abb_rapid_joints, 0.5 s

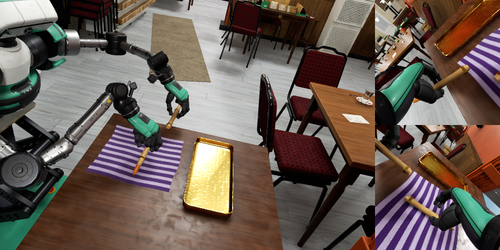R joints 74 17 -49 101 26 -101 51, 596 -20 847, 0 -1 -100, 100 2 0, 32, tips 15 24 124, 24 70 125, 6 70 125, -9 40 65, -21 39 59. L joints 100 51 -75 97 62 -72 43, 649 200 862, -1 0 -100, -100 7 1, 18, tips 16 -30 124, 24 -63 125, 6 -63 125, -10 -43 56, -22 -42 51. Torso joints 124. Base. Camera 769 -746 1464, -5 83 -56, 97 18 17
T_ROB_R: MoveAbsJ [73.8,16.7,-49.3,101.4,26.1,-100.9,50.5], vmax, fine, tool0;
T_ROB_R: g_MoveTo 31.5;
T_ROB_R: Set_thumb [14.8,23.6,124.1];
T_ROB_R: Set_index [24.0,70.2,125.3];
T_ROB_R: Set_middle [6.4,70.0,125.2];
T_ROB_R: Set_ring [-9.5,40.3,65.1];
T_ROB_R: Set_little [-21.5,38.5,58.9];
T_ROB_L: MoveAbsJ [99.6,51.0,-75.1,97.3,61.9,-72.2,43.0], vmax, fine, tool0;
T_ROB_L: g_MoveTo 17.7;
T_ROB_L: Set_thumb [15.8,-30.5,124.1];
T_ROB_L: Set_index [23.9,-63.1,125.0];
T_ROB_L: Set_middle [6.3,-63.2,124.7];
T_ROB_L: Set_ring [-9.9,-43.0,56.1];
T_ROB_L: Set_little [-21.9,-42.0,51.0];
Set_torso [123.6];
Set_base [0.0,0.0,0.0];

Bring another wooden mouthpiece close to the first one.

T_ROB_R: MoveAbsJ [72.1,30.5,-40.4,101.1,37.4,-92.9,35.6], vmax, fine, tool0;
T_ROB_R: g_MoveTo 35.2;
T_ROB_R: Set_thumb [14.8,22.1,124.1];
T_ROB_R: Set_index [24.0,72.1,125.3];
T_ROB_R: Set_middle [6.4,72.2,125.2];
T_ROB_R: Set_ring [-9.5,40.2,65.8];
T_ROB_R: Set_little [-21.4,39.5,59.6];
T_ROB_L: MoveAbsJ [101.3,36.7,-78.5,95.6,55.7,-77.9,57.2], vmax, fine, tool0;
T_ROB_L: g_MoveTo 3.1;
T_ROB_L: Set_thumb [17.0,-38.4,122.1];
T_ROB_L: Set_index [22.8,-59.0,124.0];
T_ROB_L: Set_middle [6.1,-60.5,123.5];
T_ROB_L: Set_ring [-10.1,-42.5,56.0];
T_ROB_L: Set_little [-21.5,-42.1,50.9];
Set_base [0.1,0.0,0.0];
